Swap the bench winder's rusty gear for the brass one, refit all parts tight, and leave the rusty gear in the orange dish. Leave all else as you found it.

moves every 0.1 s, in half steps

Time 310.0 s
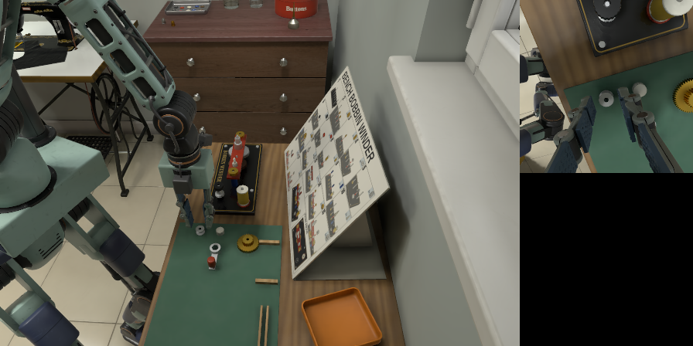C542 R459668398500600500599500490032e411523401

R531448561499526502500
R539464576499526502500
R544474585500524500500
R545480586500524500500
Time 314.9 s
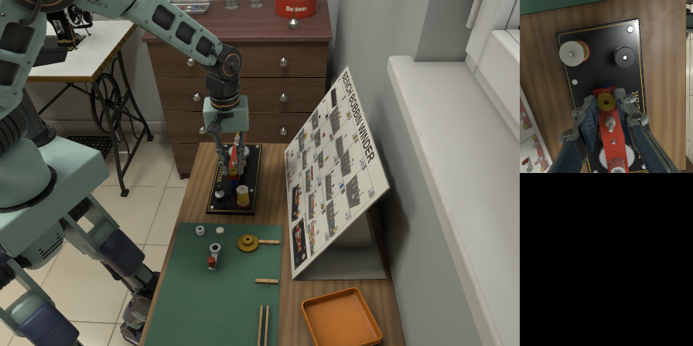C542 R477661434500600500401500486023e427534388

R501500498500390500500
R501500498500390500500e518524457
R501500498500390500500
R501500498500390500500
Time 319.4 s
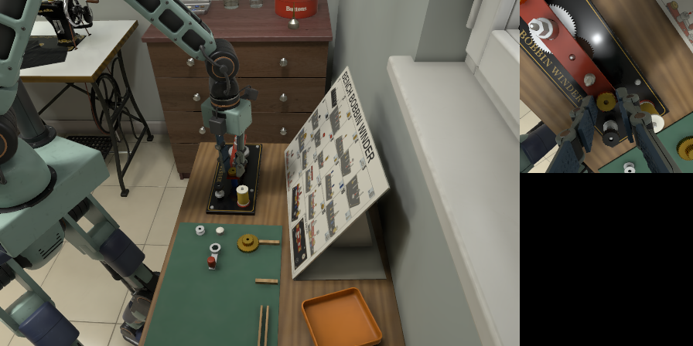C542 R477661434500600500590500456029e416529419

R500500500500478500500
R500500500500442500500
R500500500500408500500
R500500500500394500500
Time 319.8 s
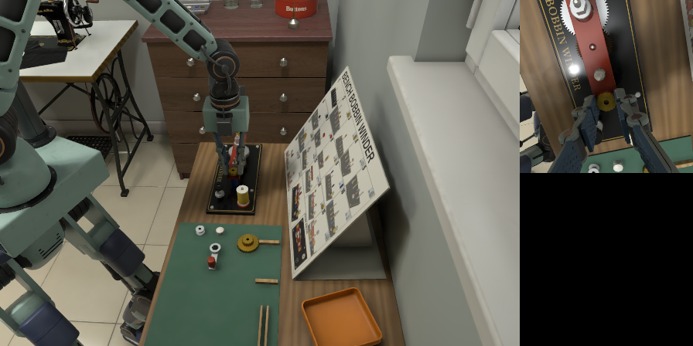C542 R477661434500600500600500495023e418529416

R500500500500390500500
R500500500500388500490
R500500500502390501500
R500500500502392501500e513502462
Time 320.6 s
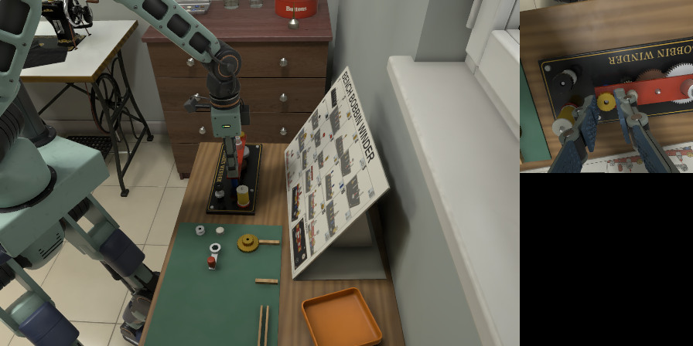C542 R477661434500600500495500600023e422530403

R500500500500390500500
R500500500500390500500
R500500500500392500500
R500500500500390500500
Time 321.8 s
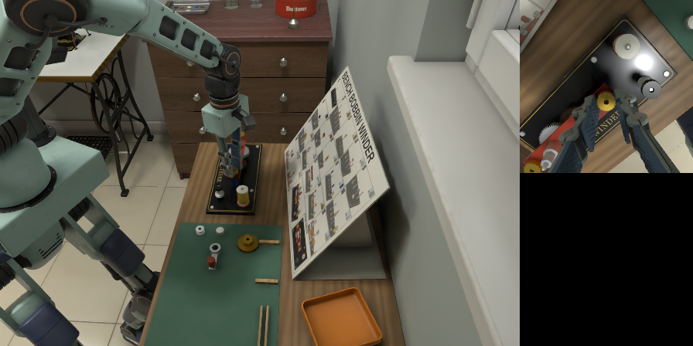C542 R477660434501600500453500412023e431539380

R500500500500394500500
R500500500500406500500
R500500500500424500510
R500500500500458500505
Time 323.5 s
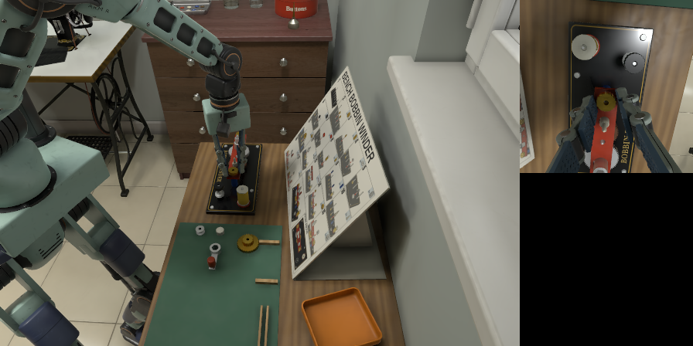C542 R477660434500600500401500484028e427534388

R500500500500608500500
R500500500500608500500
R500500500500608500500
R500500500500608500500
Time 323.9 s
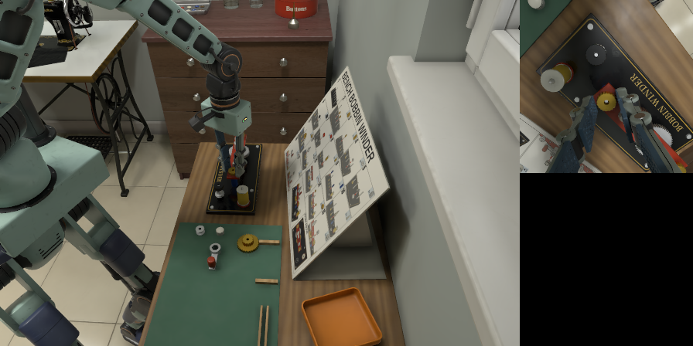C542 R477661434500600500421500561028e425531396

R500500500500606500500
R500500500500606500500
R500500500500608500500
R500500500500608500500
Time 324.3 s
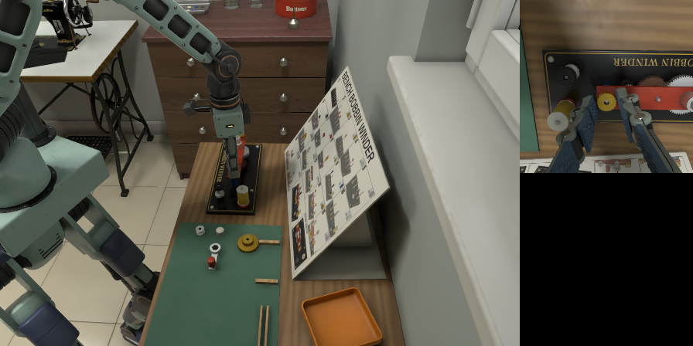C542 R477661434500600500490500600028e422530403

R500500500500610500500
R500500500500608500500e491496522
R500500500500608500500
R498500499500608500500
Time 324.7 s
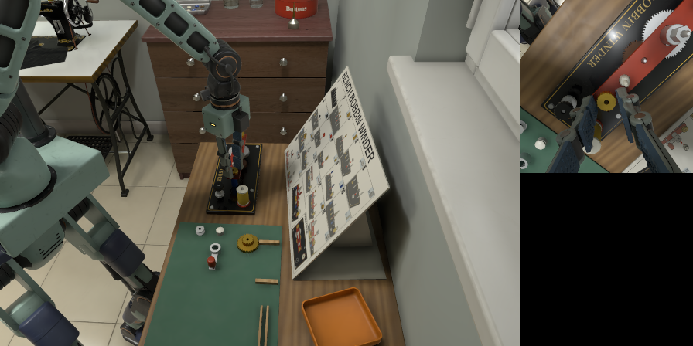C542 R477661434500600500559500581028e420529408

R499500502500608500500
R500500500500608500500
R500500500500608500500
R498500499500608500500
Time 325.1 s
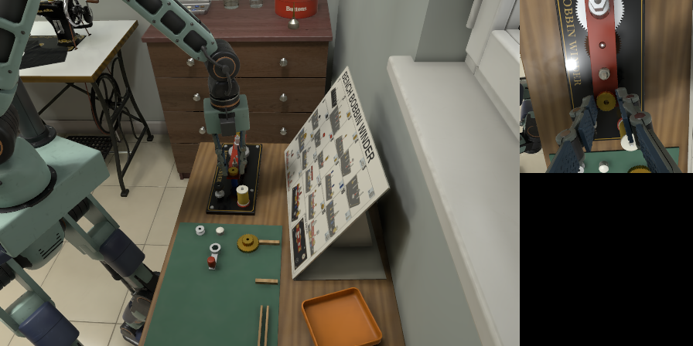C542 R477661434500600501600500502028e418529415

R500500500500600500500
R500500500500562500500
R500500500500522500500
hold
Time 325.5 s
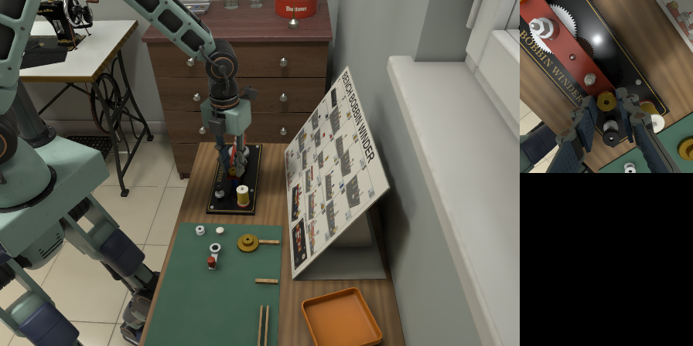C542 R477661434500600501589500455028e416529419

hold
R500500500500490500489
R500500500500478500500
R500500500500444500500
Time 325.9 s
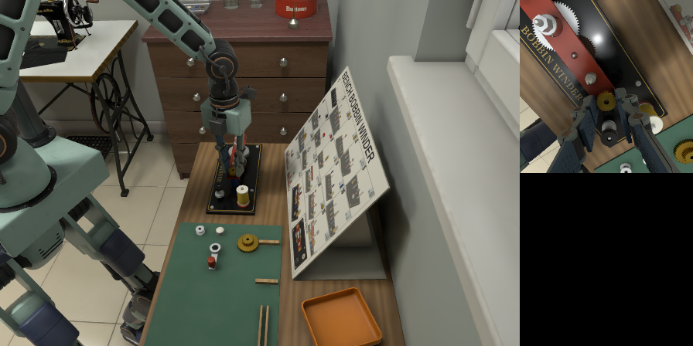C542 R477661434500600501592500462024e417529418

R500500500500408500500
R500500500500392500500
R500500500500390500500
R500500500500392500490
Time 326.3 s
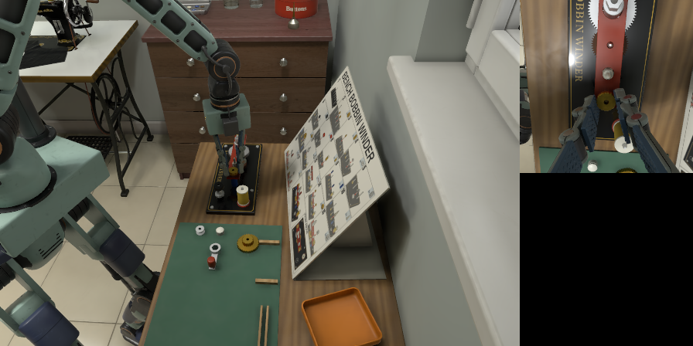C542 R477661434500600501593500536023e419529412

R500500500500390500500
R500500500500390500500
R498500499500390500500
R498500499500390500500
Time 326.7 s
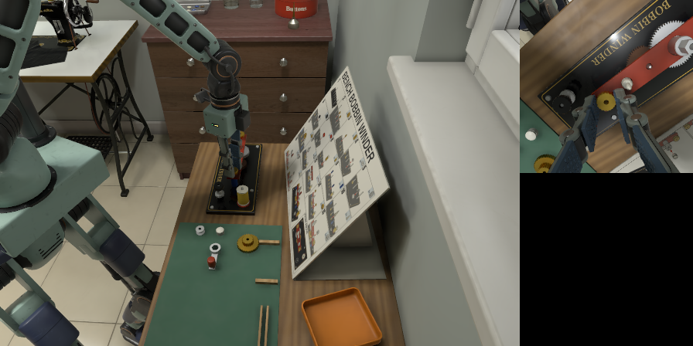C542 R477661434500600500546500589023e421529406

R498500499500390500500e514506464
R498500499500390500500
R498500499500390500500
R498500499500390500500
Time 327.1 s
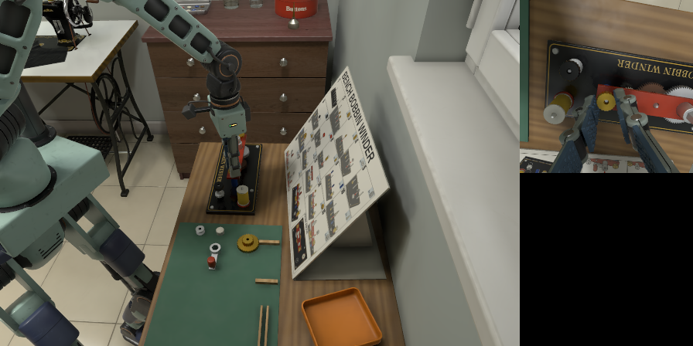C542 R477660434500600500456500590023e423530399

R498500499500390500500
R498500499500390500500
R498500499500390500500
R498500499500390500500
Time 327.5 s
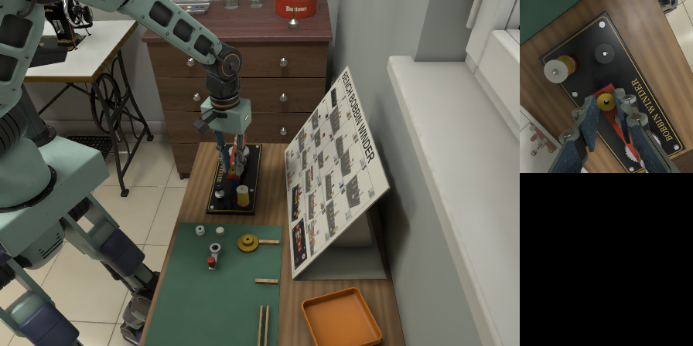C542 R477660434500600500404500527023e426532392

R500500500500390500500
R500500500498390499500
R500500500500392500500
R500500500500390500500e516524456
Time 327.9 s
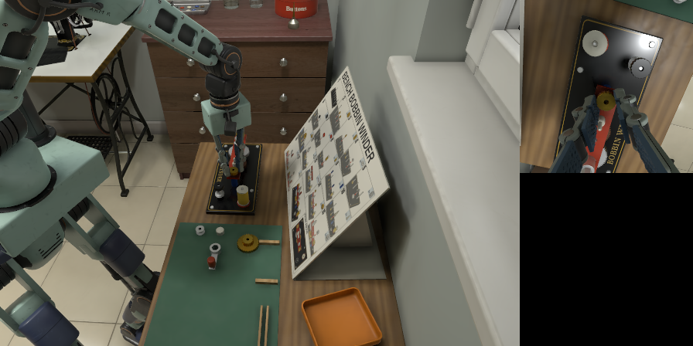C542 R477660434500600500410500457023e429536384

R500500500500390500500
R500500500500392500500
R500500500500394500500
R500500500500406500500
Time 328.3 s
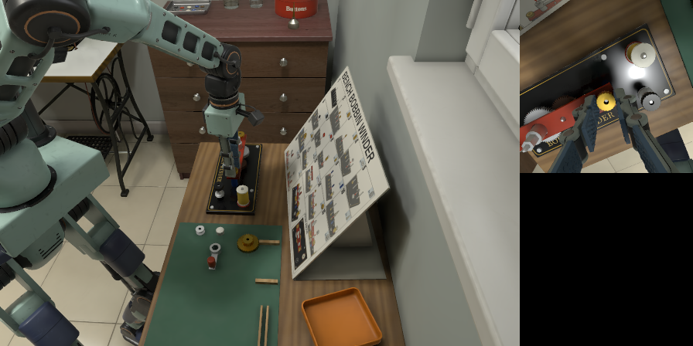C542 R477660434501600500481500402023e432541376

R500500500500426500510
R500500500500458500506
hold
hold
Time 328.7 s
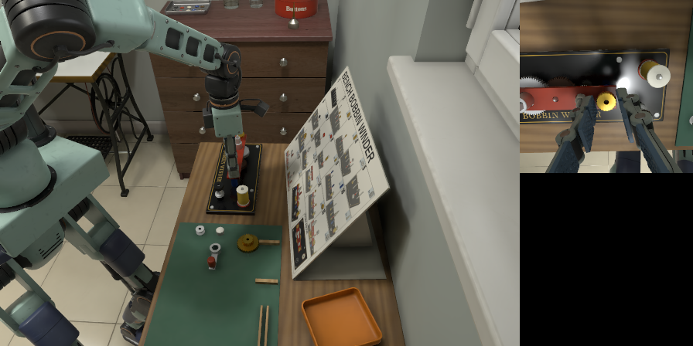C542 R477660434501600500517500401029e433544372

hold
hold
R500500500500546500500
R500500500500592500500
R500500500500608500500
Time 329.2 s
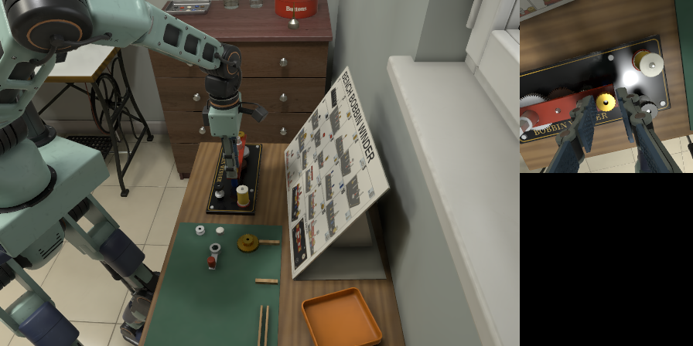C542 R477660434501600500482500402029e432541376

R500500500500608500500
R500500500500608500500
R500500500500608500500
R500500500500608500500e489484530
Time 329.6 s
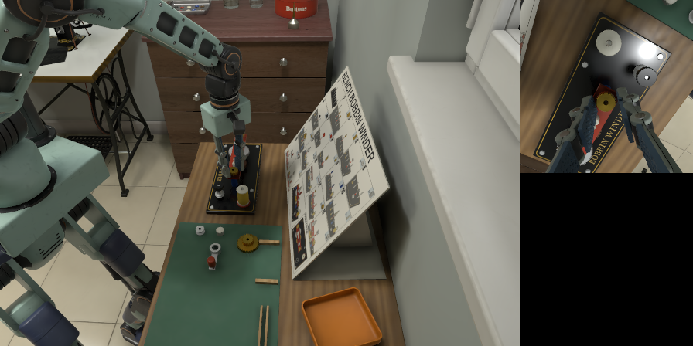C542 R477661434500600500416500446029e429536384

R500500500500608500500
R500500500500608500500
R499500502500608500500
R500498500500608500500
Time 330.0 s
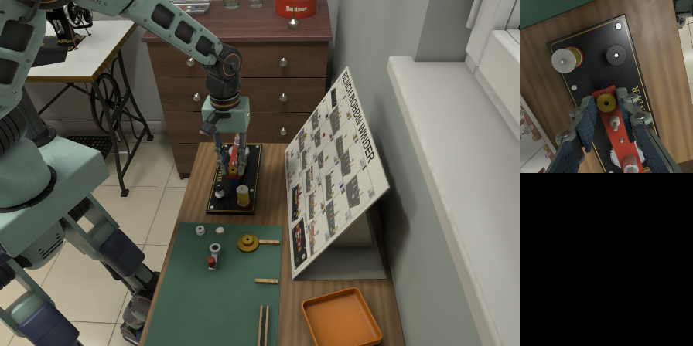C542 R477661434500600500403500524029e426533391

R500500500500608500500
R500500500500608500500
R500500500500606500500
R500500500500608500500
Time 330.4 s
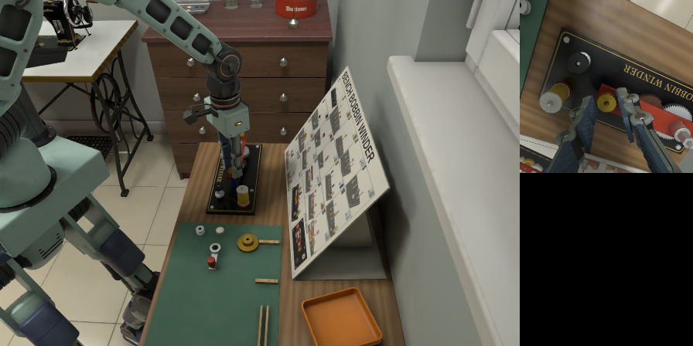C542 R477661434500600500451500587029e424530399

R500500500500608500500
R500500500500608500500
R500500500500608500500
R500500500500608500500
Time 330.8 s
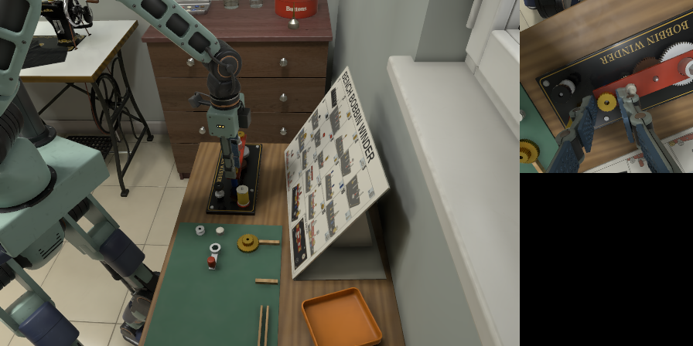C542 R477661434500600500531500595029e421529405

R500500500500608500500
R500500500500608500500
R500500500500608500500
R500500500500608500500
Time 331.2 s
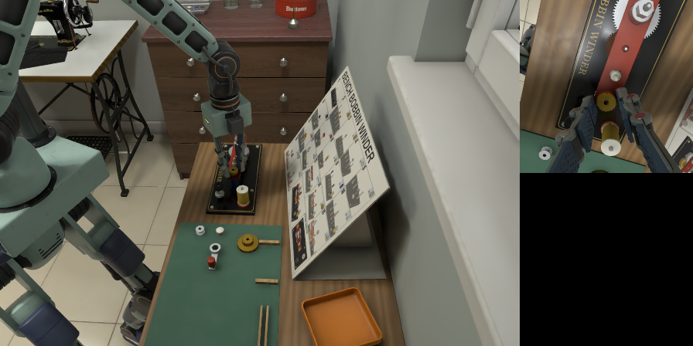C542 R477661434500600501586500551029e419529412

R500500500499608502500
R500500500499608502500
R500500500498600499500
R500500500498564499500
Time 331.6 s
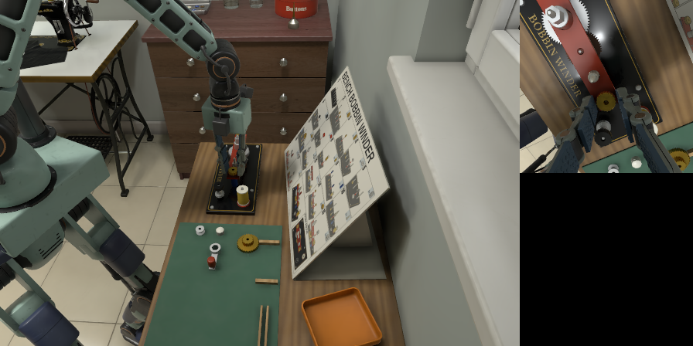C542 R477661434500600500593500464029e417529418

hold
hold
hold
R500500500500492500489e501498489
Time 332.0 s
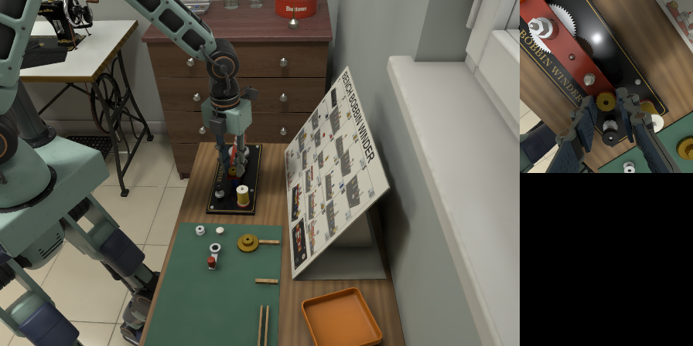C542 R477661434500600500590500455029e416529419

R500500500500478500500
R498500499500444500500
R500500500500408500500
R500500500500392500500
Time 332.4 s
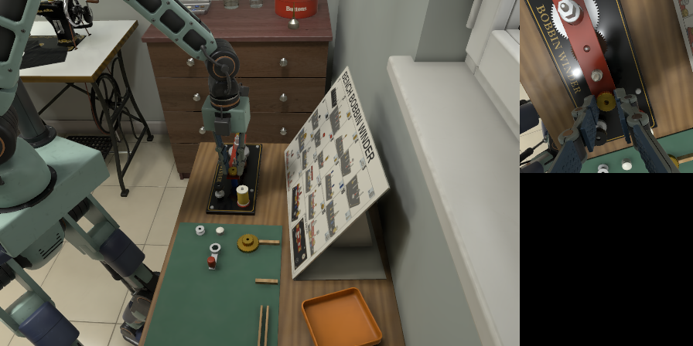C542 R477661434500600500600500495024e418529415

R500500500500390500500
R500500500502392501490
R500500500502390501500
R500500500500388500500
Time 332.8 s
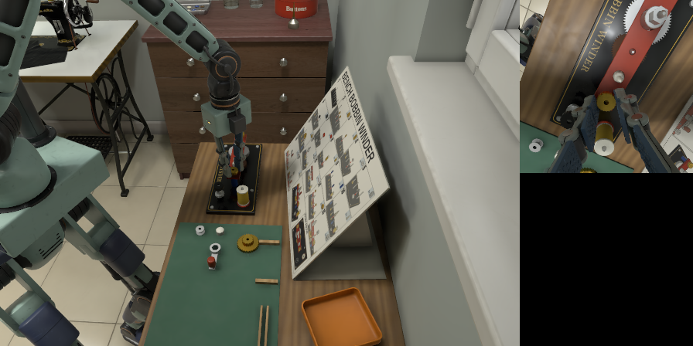C542 R477661434500600500571500570024e420529409

R500500500500390500500
R500500500500392500500
R500500500500390500500
R500500500500390500500
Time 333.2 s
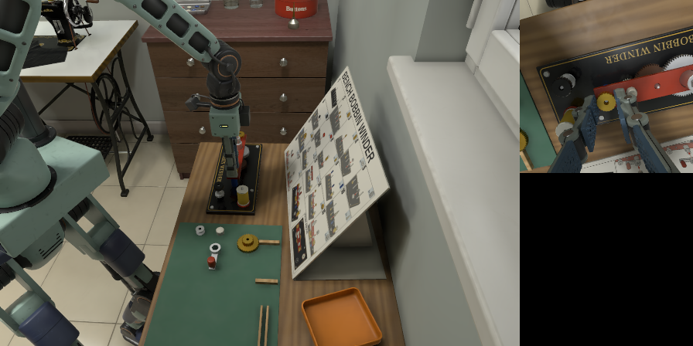C542 R477661434500600500495500600024e422530403

R500500500499390502500
R500500500499390502500
R500500500500390500500
R498500499500390500500e514510460
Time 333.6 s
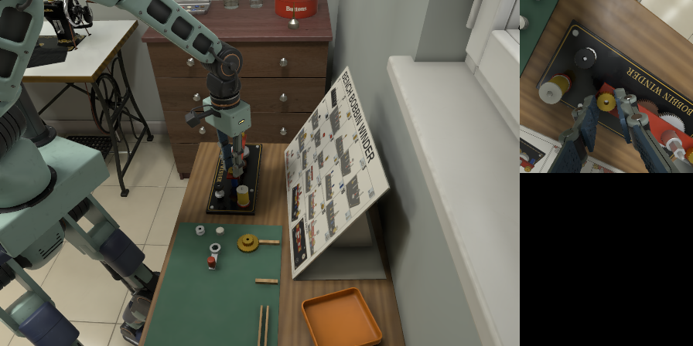C542 R477660434500600500423500564024e424531396

R500500500500392500500
R500500500500390500500
R500500500500388500500
R500500500500390500500
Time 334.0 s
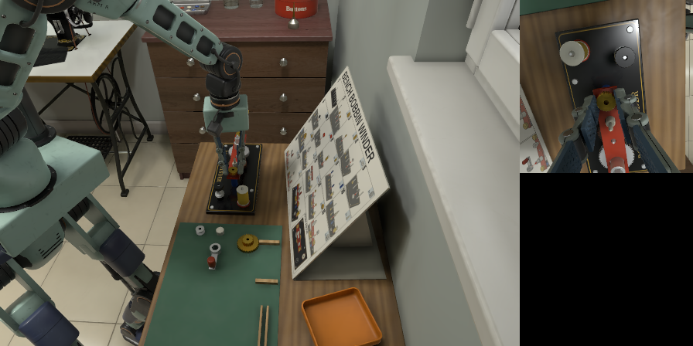C542 R477660434500600500401500486024e428534388

R500500500500390500500
R500500500500390500500
R500500500502390501500
R500500500502392501500
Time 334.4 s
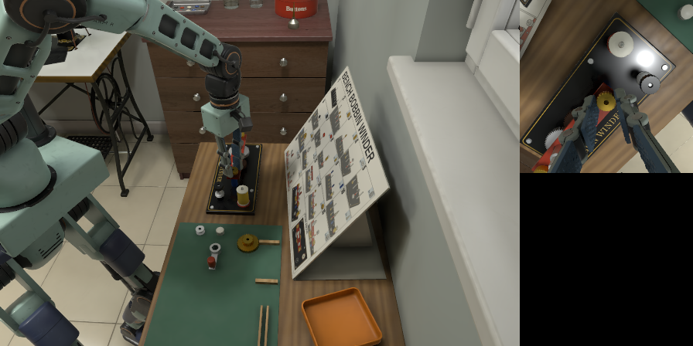C542 R477660434500600500444500417024e431539380

R500500500500392500500
R500500500500406500500
R500500500500426500510
R500500500500458500505
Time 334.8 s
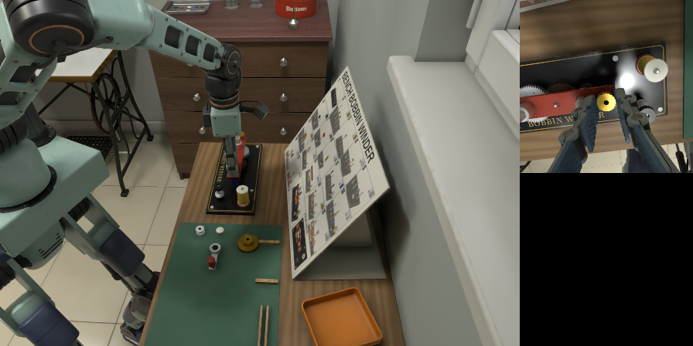C542 R477660434501600500511500401025e433543373

hold
hold
hold
hold
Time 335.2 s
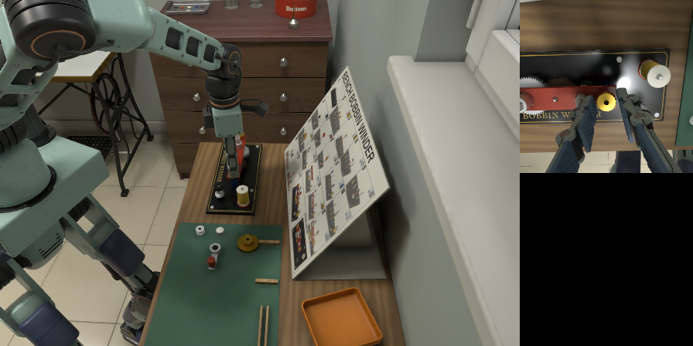C542 R477660434501600500516500401029e434544373

R500500500500546500500e495492509
R500500500500590500500
R500500500500608500500
R500500500500608500500
